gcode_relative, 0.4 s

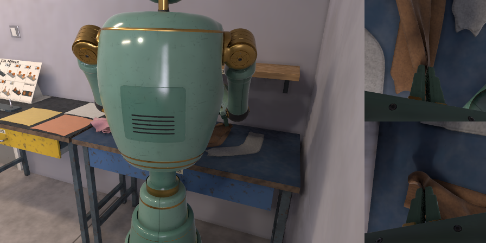R 546 -267 837, 24 -25 -94, -96 -17 -20, 4. L 342 -53 839, 7 -29 -96, -97 -25 0, 4. Base. Camera -869 -136 1390, 93 7 -36, 8 -100 2

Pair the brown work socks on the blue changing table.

T1 G91 G1 X14.5 Y16.1 Z-21.6 A3.2 B7.3 C0.4 S1.0
T2 G91 G1 X16.0 Y11.4 Z-21.7 A1.5 B0.4 C-0.1 S1.8
